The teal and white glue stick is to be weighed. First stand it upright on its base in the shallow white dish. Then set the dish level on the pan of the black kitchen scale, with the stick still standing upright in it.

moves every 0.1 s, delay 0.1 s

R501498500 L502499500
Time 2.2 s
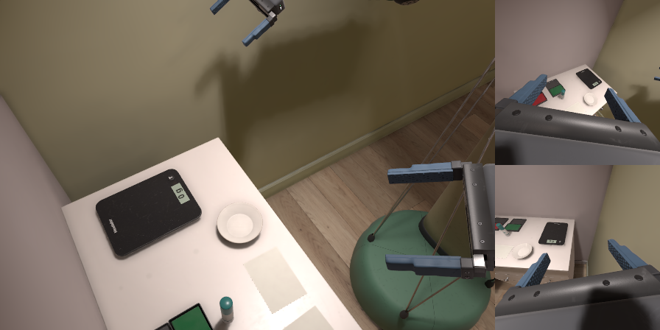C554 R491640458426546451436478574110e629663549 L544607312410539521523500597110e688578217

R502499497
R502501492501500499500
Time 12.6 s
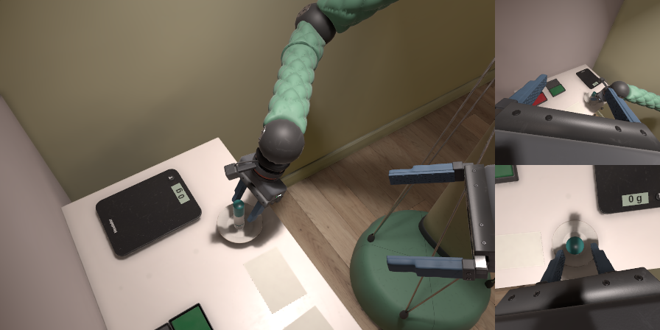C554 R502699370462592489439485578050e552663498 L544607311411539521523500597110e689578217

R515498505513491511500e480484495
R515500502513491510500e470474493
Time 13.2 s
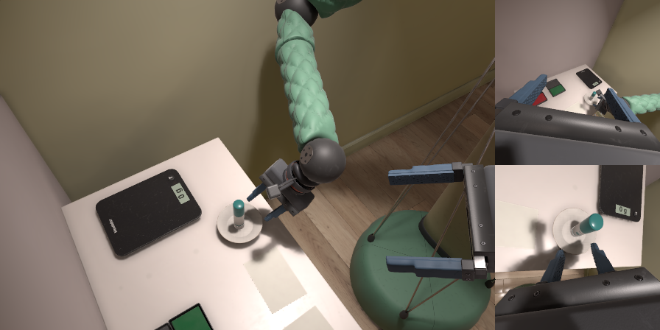C554 R509700370443582504434451557050e533645493 L544607311411539521523500597110e689578217

R509502497511493508500e462459469
R510503496511492508500e465459463
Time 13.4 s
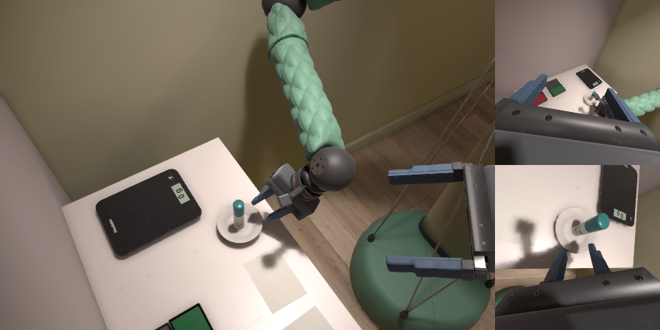C554 R511700369437578507434442549019e524636487 L544607311411539521523500597110e689578217

R510503496512492509500e468461457
R511503496513492510500e473465452
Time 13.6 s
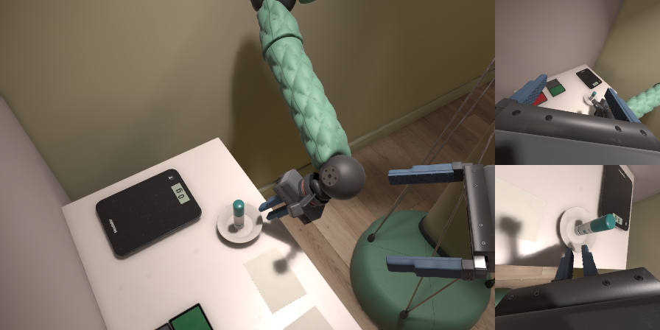C554 R513701368431572510436434539017e517627479 L544607311411539521523500597110e689578217

R512504495513492510500e478469448
R512506494512492509500e483472446
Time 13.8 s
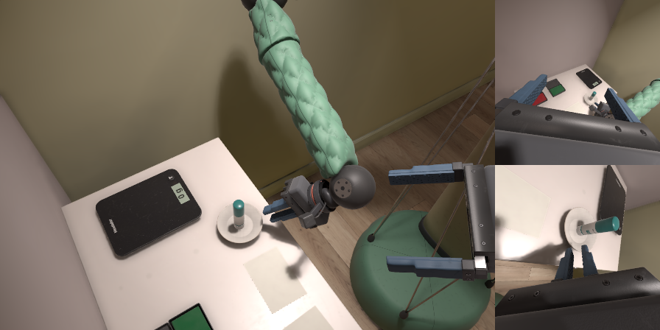C554 R515702366425565512440425528017e512620468 L544607311411539521523500597110e689578217

R511508494512492509500e489479447
R504510496510493508500e494486457
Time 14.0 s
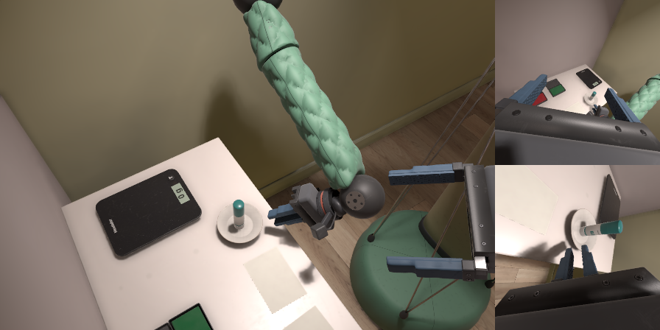C554 R518704365420558513444419518017e509615457 L544607311411539521523500597110e689578217

R496511499508495506500e497490469
R494507501505498503500e498491480 L500498503
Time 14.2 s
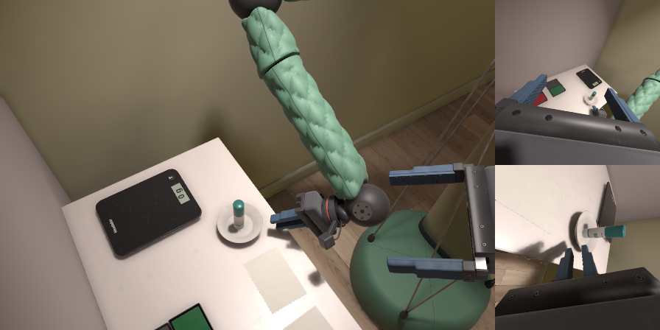C554 R517707364416553513448415510017e508613451 L544607311411539521523500597110e689578217

R497503502e498492486
Re498494491
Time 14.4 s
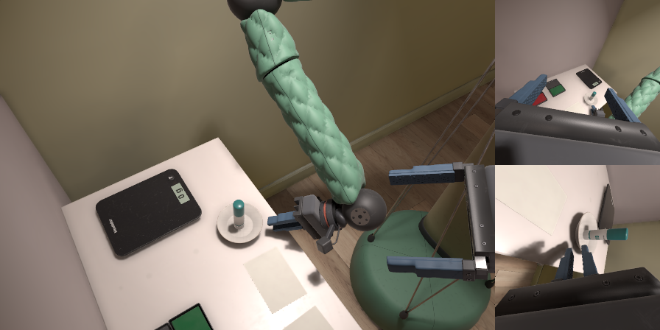C554 R516708364416552513448415508017e508611448 L544607311410539521523500597110e688578217

hold
hold
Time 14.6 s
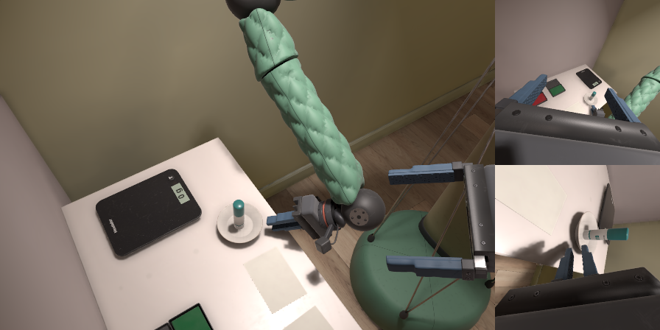C554 R516708364416553514448415508017e508610447 L544607311411539521523500597110e688578217

R501499500
hold
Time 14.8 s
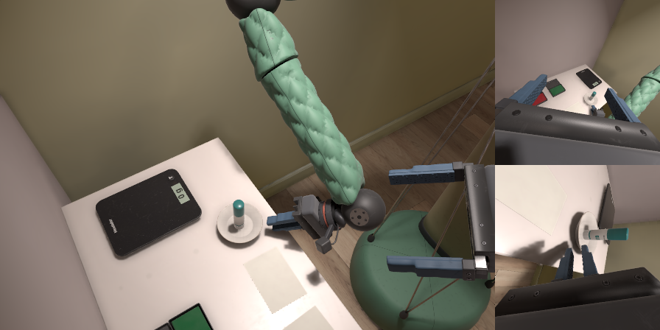C554 R516708364416553514448415508017e508610447 L544607311410539521523500597110e689578217

hold
R501500500
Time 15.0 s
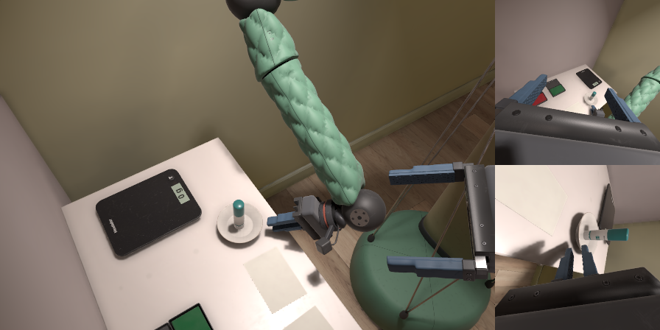C554 R516708364416553514448415508017e508610447 L544607311410539521523500597110e689578217

hold
hold
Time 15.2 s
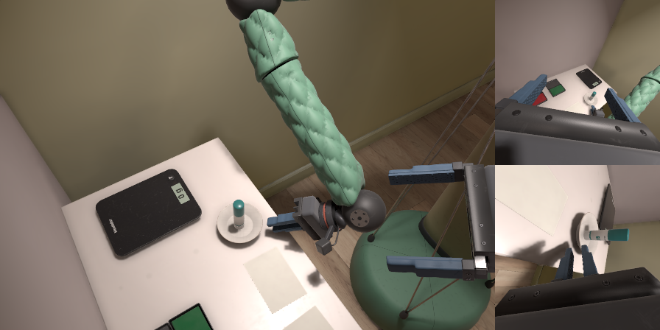C554 R516708364416553514448415508017e508610446 L544607311411539521523500597110e688578217

hold
R499500502500499500500e499496496
R497501502e498492492
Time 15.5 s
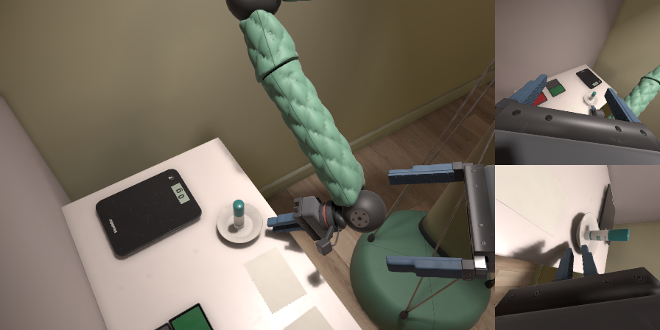C554 R516708364416553514448415508017e508609446 L544607311411539521523500597110e688578217

R493503503e498491491
R490504503e498492493
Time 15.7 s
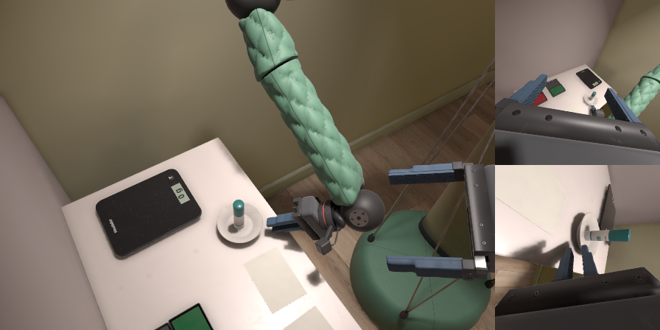C554 R515709364416553513448415508017e507607445 L544607311410539521523500597110e688578217

R489504504e499496497
R490503503499500500500e499498500
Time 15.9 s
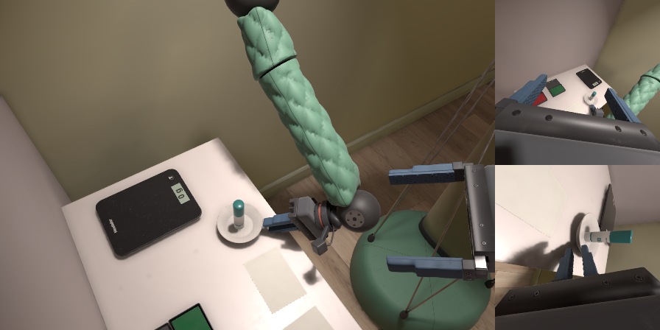C554 R513710364416553513448415508017e507606444 L544607311410539521523500597110e688578217

R492502503
R494500503
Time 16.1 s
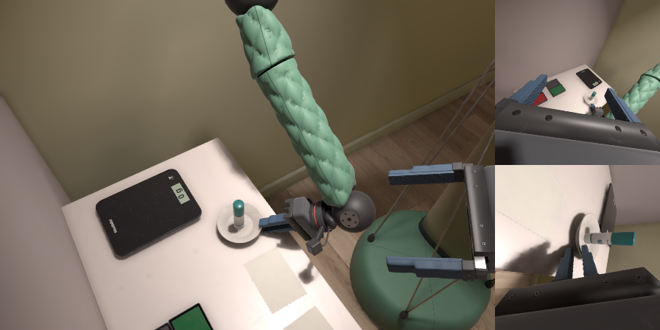C554 R510711365416553513448415508017e506606445 L544607311411539521523500597110e688578217

R497499502
hold
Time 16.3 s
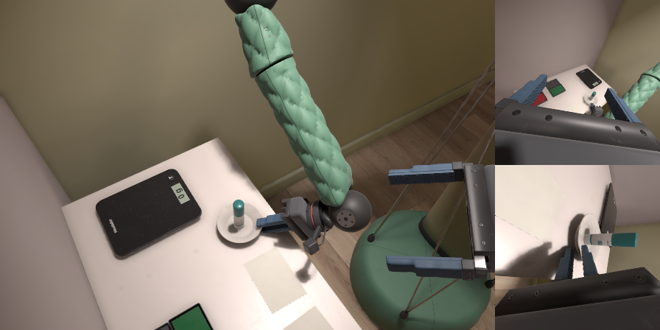C554 R509711365416553513448415508017e506605445 L544607311411539521523500597110e688578217

hold
R500499501500499500483
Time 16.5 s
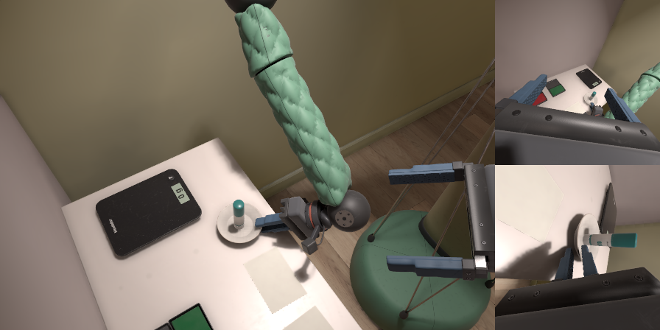C554 R509711365416553513448415508017e506605445 L544607311410539521523500597110e689578217

hold
hold
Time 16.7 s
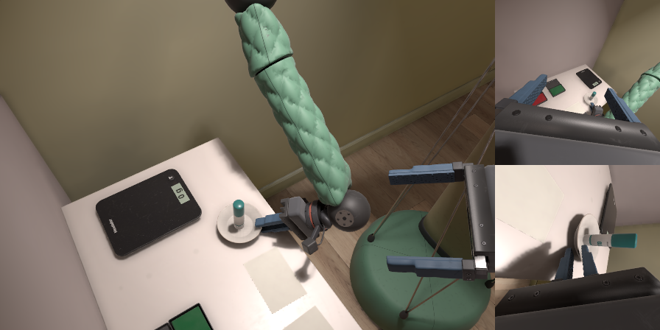C554 R509711365416553512448415508011e506605445 L544607311411539521523500597110e689578217

hold
R501498501
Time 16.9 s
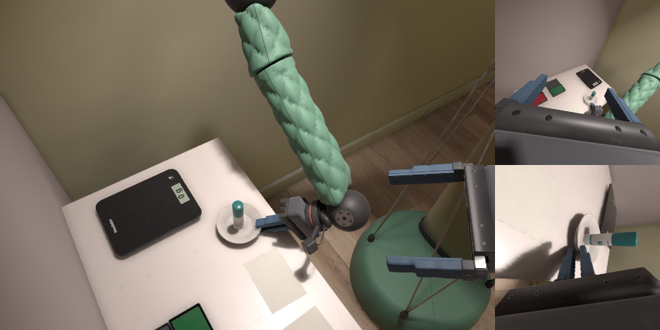C554 R509711365416553512448415508010e506605445 L544607311411539521523500597110e688578217

R501495501
R501489501
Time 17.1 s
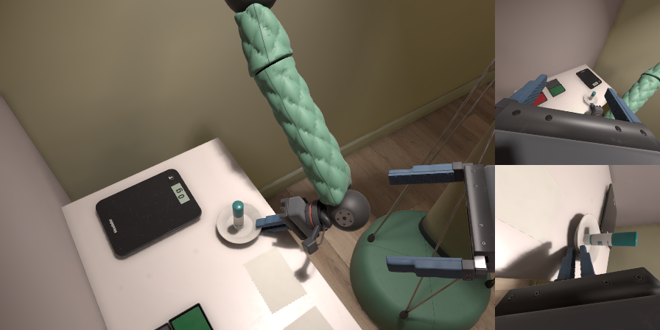C554 R509711365416553512448415508010e506605446 L544607311411539521523500597110e688578217

R500483502
R500481502
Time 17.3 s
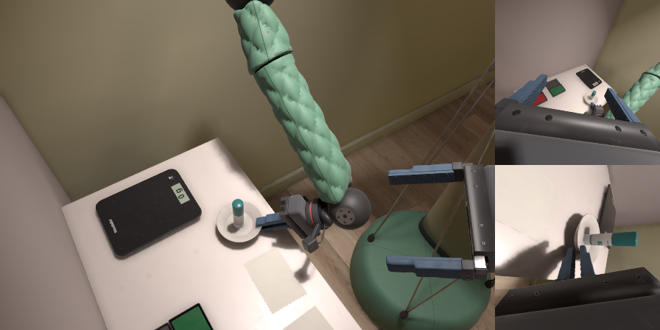C554 R509708365416553512448415508010e505603447 L544607311411539521523500597110e688578217

R501482501
R500486501
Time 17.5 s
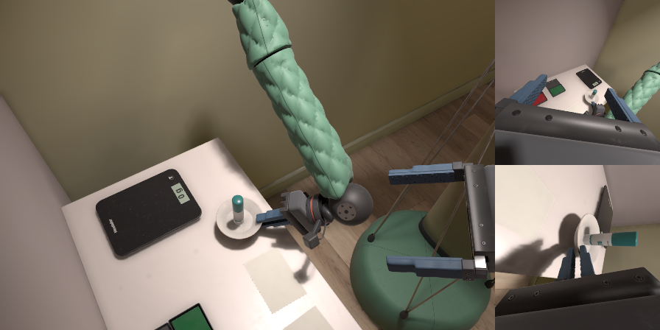C554 R509704365416553512448415508010e505601447 L544607311410539521523500597110e689578217

R500493501
hold
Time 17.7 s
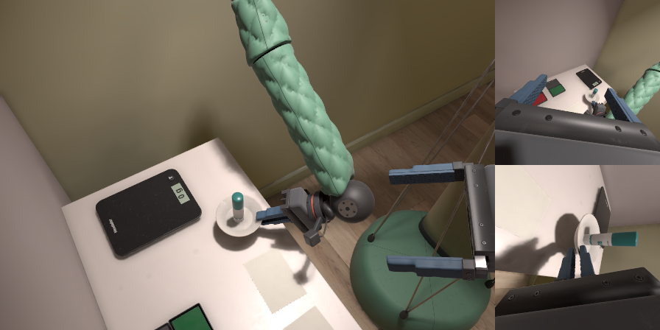C554 R509703365416553512448415508010e504600448 L544607311410539521523500597110e689578217

R501498501
hold
hold
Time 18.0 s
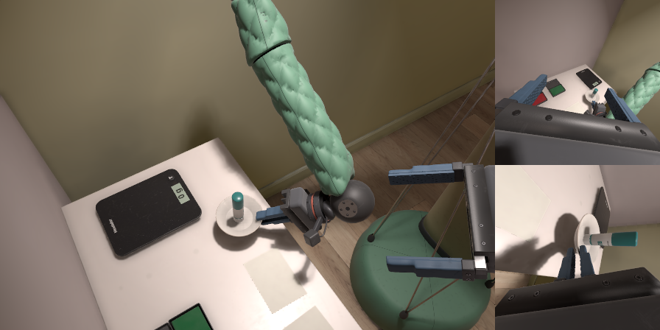C554 R509702365416553512448415508010e504600448 L544607311411539521523500597110e689578217

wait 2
R497499502
R493499502500501500500
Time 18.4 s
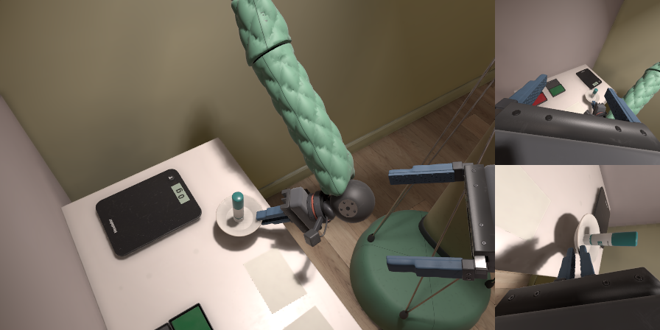C554 R509703365416553512448415508010e504600448 L544607311411539521523500597110e689578217

R486498503
R479498504500501501500
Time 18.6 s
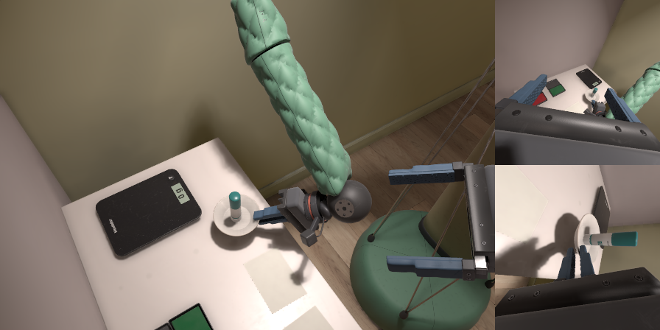C554 R506703365416553513447415508010e504599449 L544607311411539521523500597110e689578217

R470498505500502501500
R465498505
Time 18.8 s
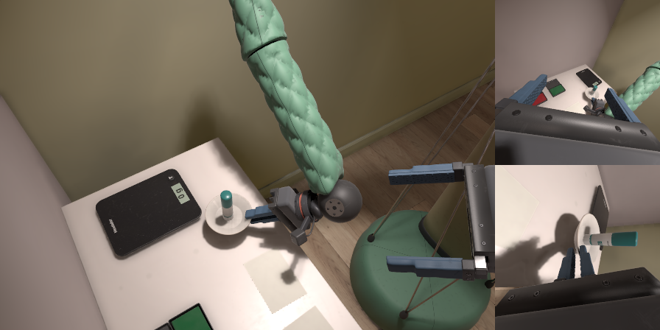C554 R499703366416553514448415509010e504598451 L544607311411539521523500597110e689578217

R459498505500502500500e498492505
R457498506500502501500e498491504
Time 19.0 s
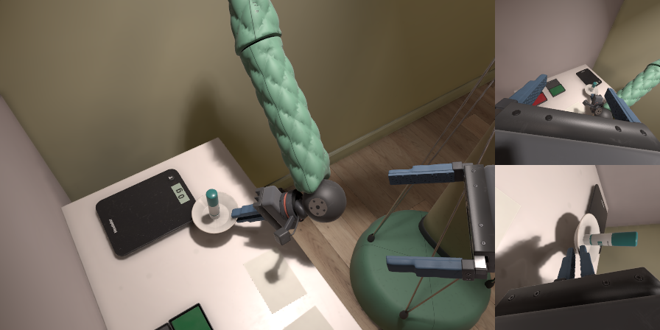C554 R491703367417553515448415509010e503596453 L544607311411539521523500597110e689578217

R455497506500502501500e498492504
R457498506499502500500e499496504
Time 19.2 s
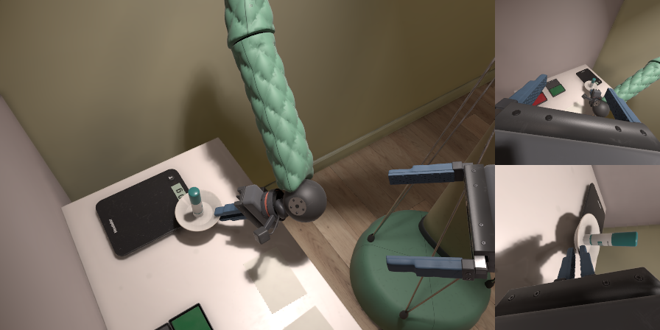C554 R481703368417553517448415510010e503593455 L544607311411539521523500597110e689578217

R455498506499502500500e499496502
R457498506500502501500
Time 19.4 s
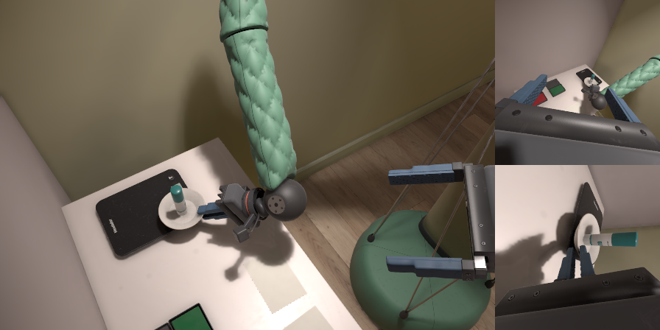C554 R471703369417553518448415511010e502592456 L544607311411539521523500597110e689578217

R458498506500502501500
R462498505500502500500
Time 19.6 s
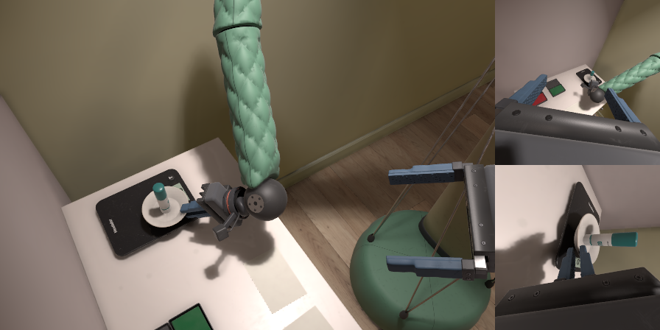C554 R462703371417553519448415512010e502591457 L544607311411539521523500597110e689578217

R468501505
R478505504500501501500
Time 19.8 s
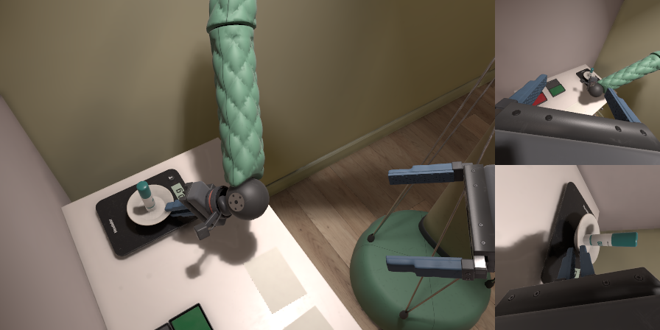C554 R454703371418553520448415513010e502591457 L544607311411539521523500597110e689578217

R487508503
R495508501
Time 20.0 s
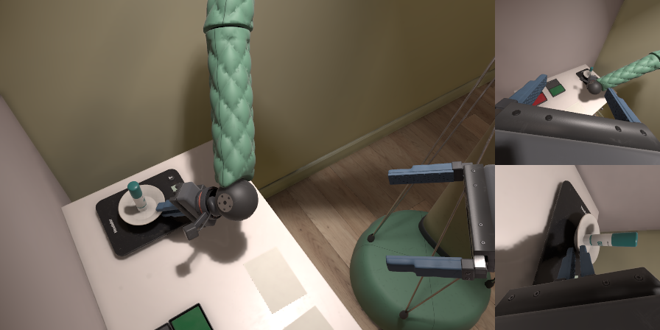C554 R450705372418553521449415513010e502593457 L544607311411539521523500597110e689578217

R499505501
R501502501500501500500
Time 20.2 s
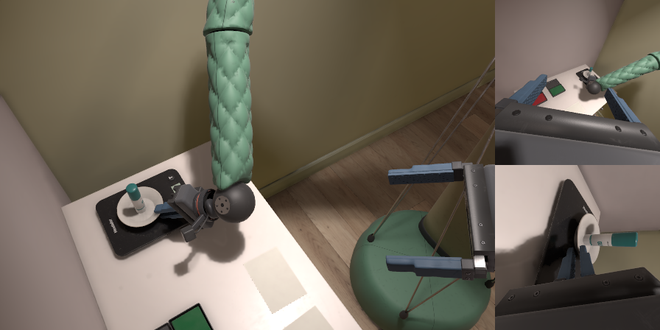C554 R450707372418553521449415513010e503594456 L544607311411539521523500597110e689578217

hold
hold
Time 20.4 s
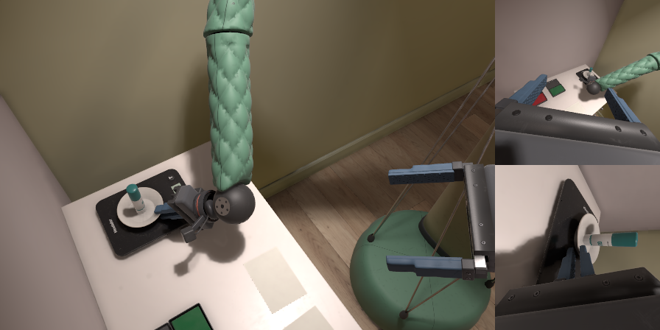C554 R450707372418553521449415514010e503594456 L544606311410539521523500597110e689578217

hold
R500500502500500499510
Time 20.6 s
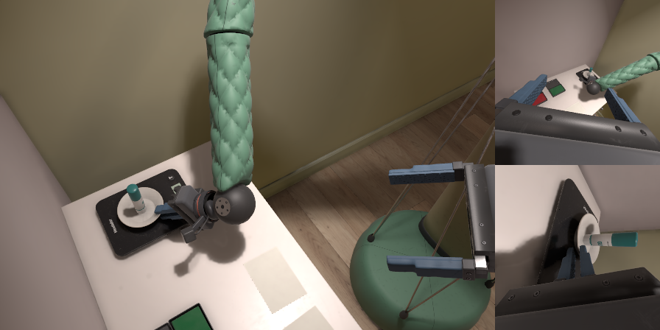C554 R450707372418553521449415514010e503594456 L544607311410539521523500597110e689578217

R500500502500500499507
hold
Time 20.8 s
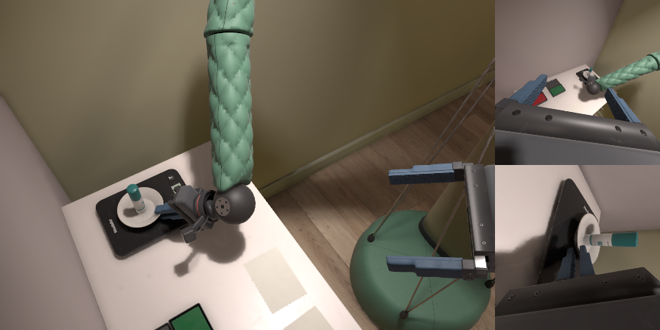C554 R450707372418553521449415514020e503594456 L544607311410539521523500597110e689578217

R501501501
R501500501500500500500
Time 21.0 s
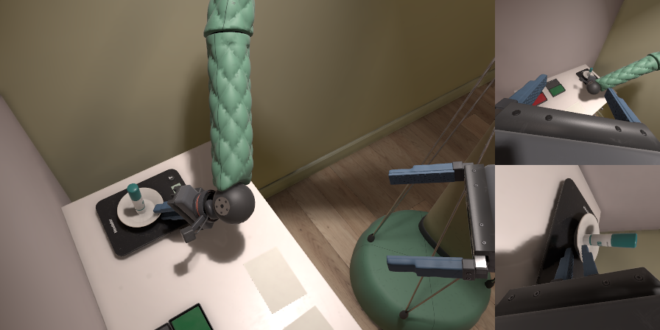C554 R450707372418553521449415513017e503594456 L544607311410539521523500597110e689578217

R505499500
R510498499
